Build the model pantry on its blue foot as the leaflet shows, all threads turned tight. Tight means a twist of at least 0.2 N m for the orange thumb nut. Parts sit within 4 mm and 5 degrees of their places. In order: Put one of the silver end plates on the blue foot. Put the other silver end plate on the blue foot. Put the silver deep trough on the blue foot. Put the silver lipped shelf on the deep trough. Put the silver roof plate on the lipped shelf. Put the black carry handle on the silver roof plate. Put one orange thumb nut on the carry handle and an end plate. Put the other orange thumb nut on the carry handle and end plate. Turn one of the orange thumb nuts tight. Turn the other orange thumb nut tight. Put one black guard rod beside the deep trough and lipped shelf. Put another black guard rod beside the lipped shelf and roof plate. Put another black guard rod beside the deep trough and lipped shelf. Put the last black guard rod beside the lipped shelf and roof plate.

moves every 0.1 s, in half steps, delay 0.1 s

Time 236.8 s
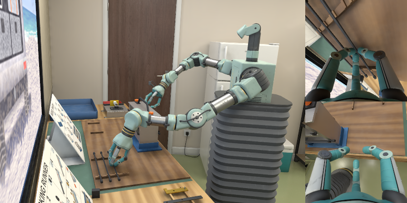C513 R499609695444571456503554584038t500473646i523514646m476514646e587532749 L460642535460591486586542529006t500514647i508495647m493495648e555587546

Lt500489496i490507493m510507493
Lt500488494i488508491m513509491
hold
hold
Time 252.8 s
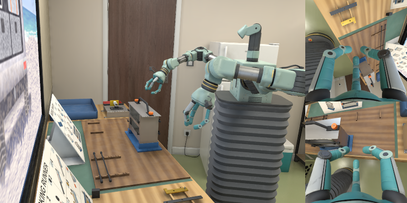C513 R499584694444571456503554584038t500473646i523514646m476514646e592522751 L543577496468595505419475447025t500521646i518489647m483490647e632529480

L577470443487478480500e532474507
L571472452490480482500e526480506
L563474460490482486500e524480507
L554476469493484487500e520484506
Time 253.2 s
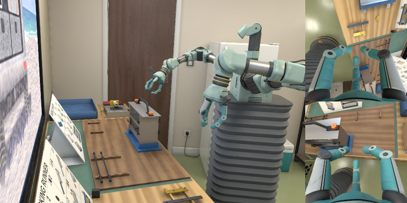C513 R499584694444571456503554584038t500473646i523514646m476514646e592523751 L556573485479598494423480439025t500521646i518489647m483490647e638525481

L544480477493486489500e515486505
L535484481496490493500e509488504
L526488488497492495500e502496501
L517492494e498498500
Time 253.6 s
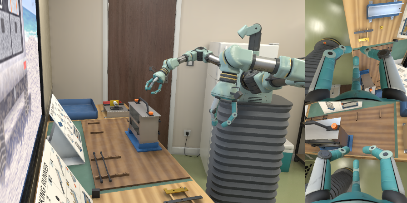C513 R499584694444571456503554584038t500473646i523514646m476514646e592523751 L564570480486598489427482434025t500521646i518489647m483490647e642522482

hold
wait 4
L503496503
L503496505
hold
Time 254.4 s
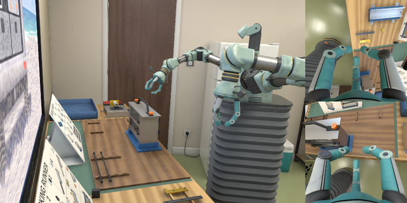C513 R499584694444571456503554584038t500473646i523514646m476514646e592523751 L565569479488599488429483432025t500521646i518489647m483490647e643522482

hold
hold
hold
B504501495
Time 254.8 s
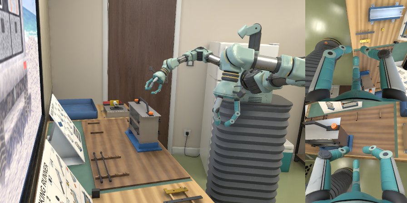C513 R499584694444571456503554584038t500473646i523514646m476514646e592522751 L566569480487598488429483432025t500521646i518489647m483490647e643522482

B512503485
B523504472
B534506460
B542507451
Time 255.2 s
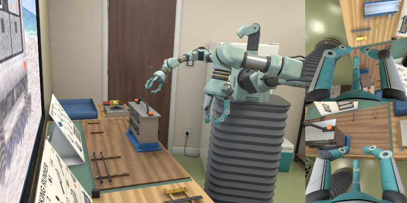C513 R499583701442570460508554584038t500473646i523514646m476514646e593523753 L553568484486598489425482436025t500521646i518489647m483490647e632522482

B549508443
B553509438
B554509435
B553508436
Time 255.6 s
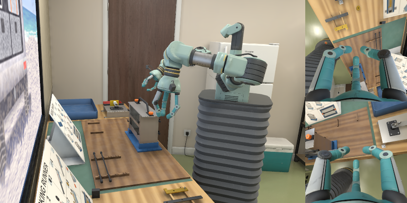C513 R491585725436571470522554581038t500473646i523514646m476514646e594523759 L508569501485599491415483450025t500521646i518489647m483490647e590522486

B550508440
B545508447
B537506456
B528505466
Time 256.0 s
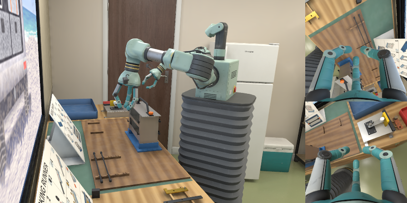C513 R490585749432571481535554576038t500473646i523514646m476514646e598523766 L470569526484599494408483464025t500521646i518489647m483490647e547522497

B518503478
hold
hold
hold
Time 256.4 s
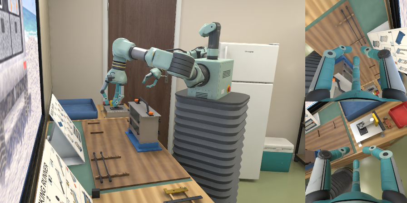C513 R490585757431571484539554574038t500473646i523514646m476514646e600522769 L458569535484599495406483469025t500521646i518489647m483490647e531522504

hold
hold
hold
hold
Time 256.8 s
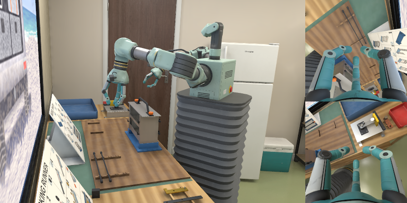C513 R491584756431571484539554575038t500473646i523514646m476514646e599523769 L460569534483598495407483469025t500521646i518489647m483490647e530522504

hold
hold
hold
hold
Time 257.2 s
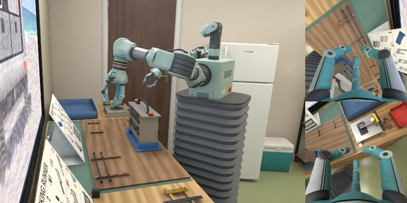C513 R491584757431571484539554575038t500473646i523514646m476514646e599522769 L459569535484599495406483469025t500521646i518489647m483490647e530522504

hold
hold
R487502472501492498500 L498528500
R472506443503484495500 L495560497
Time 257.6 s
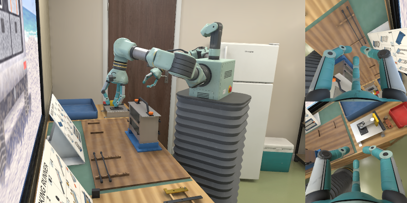C513 R491584757431571484539554575038t500473646i523514646m476514646e599523769 L459569535484598495406483469025t500521646i518489647m483490647e530522504

R454510410504476493500 L493596496
R443514392506470492500 L488618493
R437514381506468492500 L486630493
R436518378506466492500 L486634493
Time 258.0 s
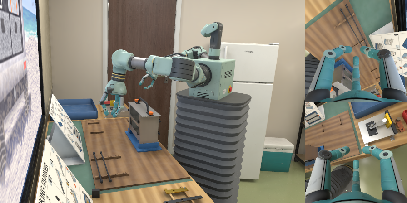C513 R483586743436574478531551581038t500473646i523514646m476514646e590522767 L457584534484599495406483469025t500521646i518489647m483490647e530526504

R436516378506466492500 L486634495
R438516379506466490500 L487634497e466540506
R438514379506466490500 L489632496
R436516380506466490500 L488630495
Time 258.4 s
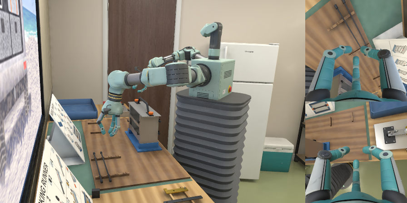C513 R473590724445578469517546587038t500473646i523514646m476514646e573523760 L454606533484599495406483469025t500521646i518489647m483490647e526531504

R436516378506466492500 L488618495
R436518378506466492500e389526415 L491600496
R440520377506466492500 L496564499
R444526378506466492500 L500532498
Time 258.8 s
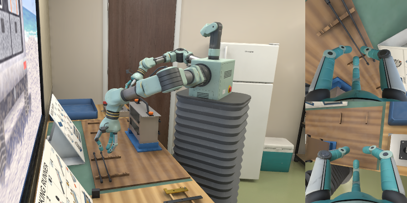C513 R462593704456582463503543590038t500473646i523514646m476514646e556527749 L452625532484599495406483469025t500521646i518489647m483490647e520536506

R459538380506466492500
R474550389506466492500
R486552407506470492500
R493546428504476493500
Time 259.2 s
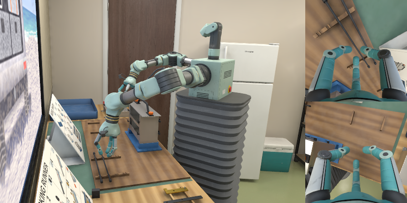C513 R455600685468585459487540591038t500473646i523514646m476514646e541533735 L452628532484599495406483469025t500521646i518489647m483490647e518537506

R499528455503484495500
R503514477
hold
R504498499
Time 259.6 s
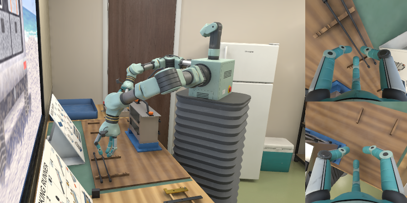C513 R455605678474587457481539590038t500473646i523514646m476514646e535538727 L452628532484599495406483469025t500521646i518489647m483490647e518537506

hold
L502496501
L502508501
L503530503
L505550503
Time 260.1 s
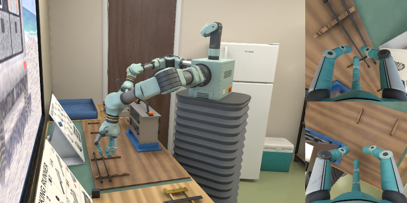C513 R455605677474587457480538590038t500473646i523514646m476514646e535538727 L452628532484598495406483469025t500521646i518489647m483490647e518537506

L505562503
L504562501
L504554501
L504540501
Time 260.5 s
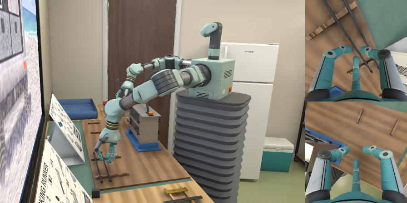C513 R455605677474587457480539590038t500473646i523514646m476514646e535538727 L452637532484599495406483469025t500521646i518489647m483490647e515540508

L504522501
hold
hold
hold
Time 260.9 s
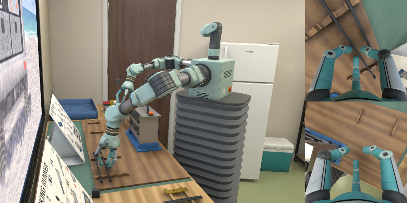C513 R455605677474587457480538590038t500473646i523514646m476514646e535538727 L452643532484599495406483469025t500521646i518489647m483490647e512542509

Lt500496500i496502500m503502500
Lt500495500i496503500m504503500
Li496503500
Lt500495500i495503500m504503500
Lt500495500i495503500m505502500
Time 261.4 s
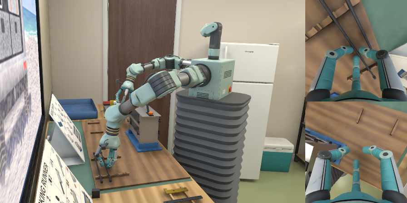C513 R455605677474587457480538590038t500473646i523514646m476514646e535538727 L452643532484599495406483469017t500517646i515492647m486492647e512542509

Li495503500m505502500
Lt500495500i495503500m505503500
Lt500501500i495503500m505503500
Li494504499m505504499
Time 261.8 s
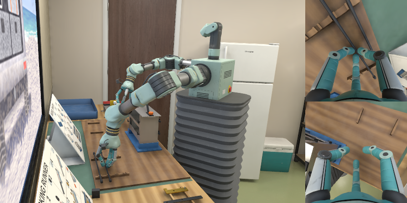C513 R455605677474587457480538590038t500473646i523514646m476514646e535538727 L452643532484599495406483469009t500513647i510494647m490494647e512542509

Lt500501499i494504499m506504499
Lt500493498i494504496m505504496
Lt500489496i490506493m509506493
Lt500487494i487508490m512508490
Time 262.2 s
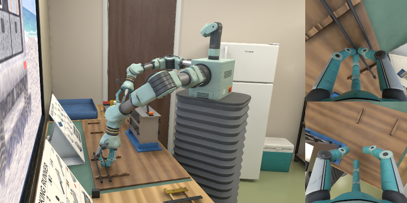C513 R455605677474587457480538590038t500473646i523514646m476514646e535538727 L452643532484599495406483469005t500514647i507495648m493495648e512542509

Lm512508492
Lt500489495i489508492
hold
hold
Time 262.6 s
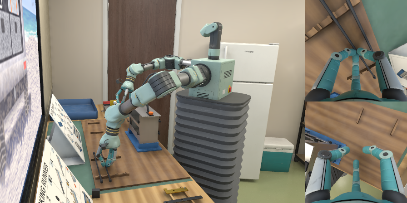C513 R455605677474587457480539590038t500473646i523514646m476514646e535538727 L452643532484599495406483469002t500511646i506495646m494495646e512542509

L502484501
L502468501
L502444501
L502428501
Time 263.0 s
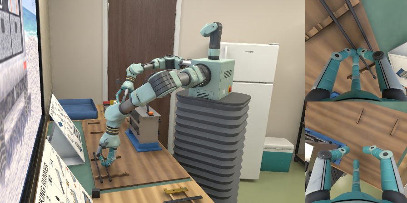C513 R455605677474587457480539590038t500473646i523514646m476514646e535538727 L452641532484599495406483469002t500511647i506495646m494495646e513541509

L504424501
L504432501
L504454501
hold
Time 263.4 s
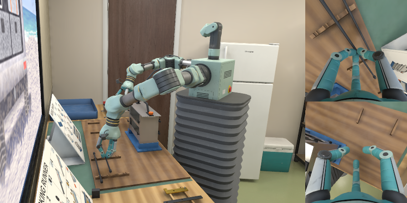C513 R455605677474587457480538590038t500473646i523514646m476514646e535538727 L452630532483598495407483469002t500511647i506495646m494495646e517538507

hold
L502494500
hold
hold
L506484523503500487500
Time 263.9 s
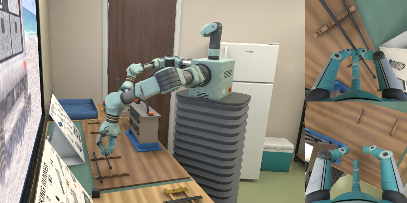C513 R455605677474587457480539590038t500473646i523514646m476514646e535538727 L452628532484599495406483469002t500511647i506495646m494495646e518537506

L507472548508500471500
L510458578514500456500
L513450596519500442500
L514448612522500435500
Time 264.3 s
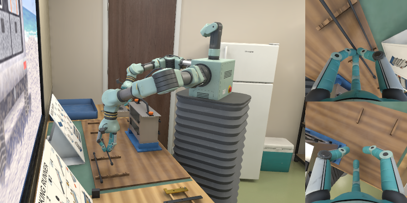C513 R455605677474587457480538590038t500473646i523514646m476514646e535538727 L453625538495600498405495469002t500511647i506495646m494495646e514539508

L514450620524500430500
L517460630524500430500
L516474636524500430500e389560603
L515490642523500431500
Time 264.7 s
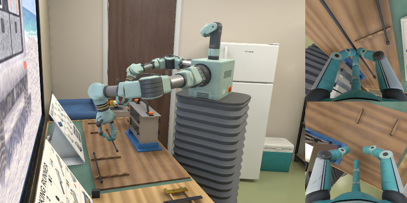C513 R455605677474587457480539590038t500473646i523514646m476514646e535538727 L456618556531595510410532470002t500511647i506495646m494495646e500548518

L514502647523500431500
L513510649521500433500
L515514649521500433500
L516514646522500437500
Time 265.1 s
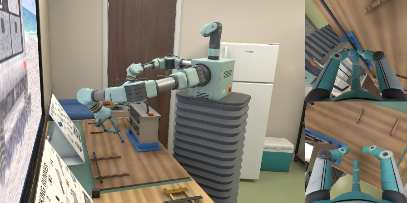C513 R455605677474587457480538590038t500473646i523514646m476514646e535538727 L458617579564574521429567477002t500511647i506495646m494495646e483557536

L521514639521500442500
L531510622516500455500
L544508605511500467500
L551504583507498478500
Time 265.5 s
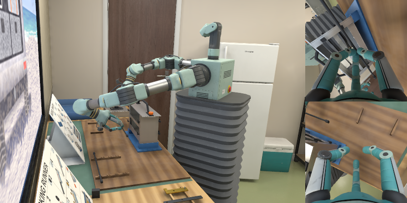C513 R454605678474587457480539590038t500473646i523514646m476514646e535538727 L461619601584547527456588486002t500511647i506495646m494495646e474566559

L551504566505498485500
L537500543
hold
L513498509
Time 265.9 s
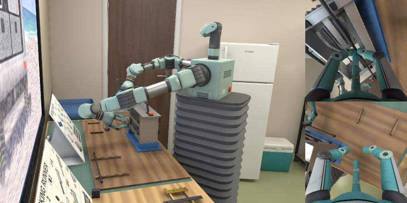C513 R455605677474587457480538590038t500473646i523514646m476514646e535538727 L468620613588537529465593488002t500511647i506495646m494495646e474572564

hold
hold
hold
L522496505
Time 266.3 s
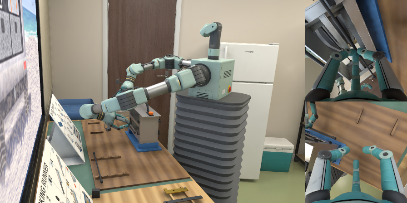C513 R455605677474587457480539590038t500473646i523514646m476514646e535538727 L469620614589536529466593488002t500511647i506495646m494495646e474572563

L533494509502500501500
L538494512
L531496509
L524498507500500500500
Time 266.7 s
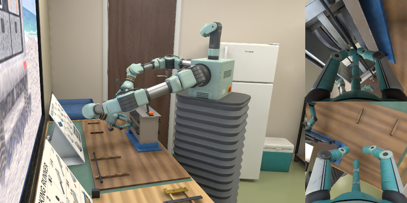C513 R455605677474587457480539590038t500473646i523514646m476514646e535538727 L473620616588536529465593489002t500511647i506495646m494495646e476574560

L518500506
L515502505
L513504503
L511506502
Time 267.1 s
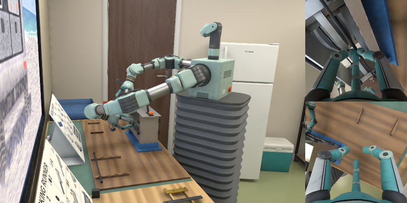C513 R455605678474587457480539590038t500473646i523514646m476514646e535538727 L475620616589536529466593489002t500511647i506495646m494495646e477575559

L509508502
L507508502
L507508502
L506508501
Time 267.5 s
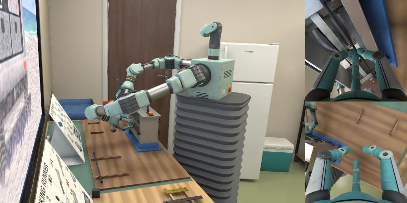C513 R455605677474587457480539590038t500473646i523514646m476514646e535538727 L476622616588536529466593489002t500511647i506495646m494495646e477576559

L504508501
hold
L504502501
hold
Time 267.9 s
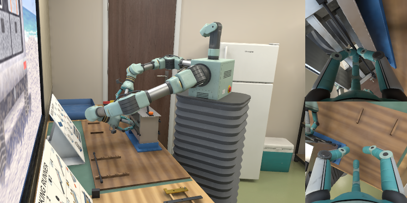C513 R455605677474587457480539590038t500473646i523514646m476514646e535538727 L476624617589536529466593489002t500511647i506495646m494495646e477576560

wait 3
Lt500494496i495505495m506505495
Lt500503499i505499499m496499499
Lt500508499i511495500m489495500
Lt500509500i512495501m488494501
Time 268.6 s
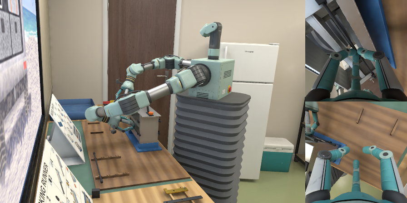C513 R455605677474587457480539590038t500473646i523514646m476514646e535538727 L476624617589536529466593489004t500512647i507495646m494495645e477577560

Li511495502m488495502
Li505498501m495498501
hold
L502494500t500499500
